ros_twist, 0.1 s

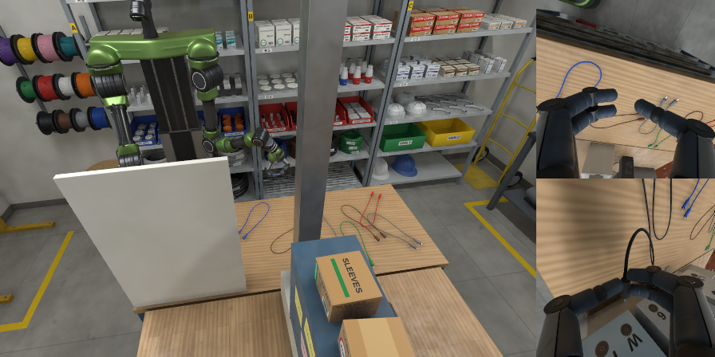R 647 -51 117, 9 58 -81, -9 82 57, 5, tips 0 -11 127, 12 10 129, -12 11 130. L 305 521 158, 22 4 -97, -17 99 0, 21, tips 0 20 129, 12 -18 131, -12 -18 131. Base. Camera 1510 340 1113, -78 8 -63, 13 99 -3

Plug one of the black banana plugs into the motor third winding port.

right_twist: {linear: {x: 0.005, y: 0.001, z: -0.008}, angular: {x: 0.00, y: 0.00, z: 0.00}}
right_gripper: {position: 0.000}
right_thumb: {thumb_x: 0.000, thumb_y: 0.000, thumb_z: 0.000}
right_index: {index_x: 0.000, index_y: 0.000, index_z: 0.000}
right_middle: {middle_x: 0.000, middle_y: 0.000, middle_z: 0.000}
left_twist: {linear: {x: 0.000, y: 0.000, z: 0.000}, angular: {x: 0.00, y: 0.00, z: 0.00}}
left_gripper: {position: 0.021}
left_thumb: {thumb_x: 0.000, thumb_y: 0.000, thumb_z: 0.000}
left_index: {index_x: 0.000, index_y: 0.000, index_z: 0.000}
left_middle: {middle_x: 0.000, middle_y: 0.000, middle_z: 0.000}
cmd_vel: {linear: {x: 0.000, y: 0.000}, angular: {z: 0.00}}
